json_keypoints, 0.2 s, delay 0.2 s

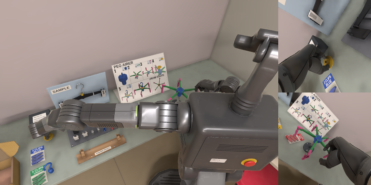R 411 -51 993, 19 8 -98, 79 58 20, 19, tips 15 23 124, 15 71 126, 7 44 74, -10 40 66, -22 39 60. L 162 850 847, -7 25 -97, -96 -29 0, 11, tips 15 -29 124, 15 -65 125, 7 -44 68, -10 -42 59, -22 -41 54. Base. Camera -364 306 1709, 73 2 -68, 4 -100 1
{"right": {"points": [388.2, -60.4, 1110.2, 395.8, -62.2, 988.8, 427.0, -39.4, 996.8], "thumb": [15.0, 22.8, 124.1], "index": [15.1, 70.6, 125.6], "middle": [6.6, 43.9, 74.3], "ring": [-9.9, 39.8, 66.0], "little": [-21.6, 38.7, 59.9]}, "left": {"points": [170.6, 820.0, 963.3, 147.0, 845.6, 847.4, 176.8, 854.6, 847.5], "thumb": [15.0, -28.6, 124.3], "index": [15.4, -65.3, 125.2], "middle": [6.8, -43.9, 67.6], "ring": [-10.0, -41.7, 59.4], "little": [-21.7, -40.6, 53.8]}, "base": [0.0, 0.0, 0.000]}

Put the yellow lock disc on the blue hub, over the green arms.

{"right": {"points": [388.3, -60.6, 1110.2, 395.7, -62.3, 988.8, 427.2, -39.4, 996.9], "thumb": [15.3, 22.5, 124.0], "index": [14.9, 70.3, 125.6], "middle": [6.6, 44.0, 74.5], "ring": [-10.0, 39.8, 65.6], "little": [-21.4, 38.7, 59.9]}, "left": {"points": [190.1, 760.1, 1008.0, 176.5, 788.0, 891.6, 196.1, 792.2, 892.1], "thumb": [15.2, -32.1, 123.8], "index": [15.3, -60.5, 124.4], "middle": [6.8, -44.0, 67.8], "ring": [-10.4, -42.1, 58.8], "little": [-21.4, -40.6, 53.9]}, "base": [0.0, -0.1, 0.000]}
